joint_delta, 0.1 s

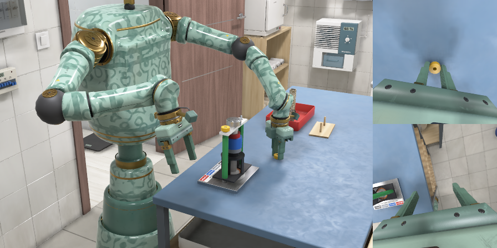R joints 53 66 -53 116 95 -101 76, 454 -334 183, 30 1 -96, 0 -100 -1, 85. L joints 82 18 -115 57 115 -70 114, 551 176 17, 0 0 -100, 81 -58 0, 27. Torso joints 421. Base. Camera 1056 -1315 753, -48 80 -37, 86 51 -2

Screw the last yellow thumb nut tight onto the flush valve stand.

L500501500502499501501473 B500500500
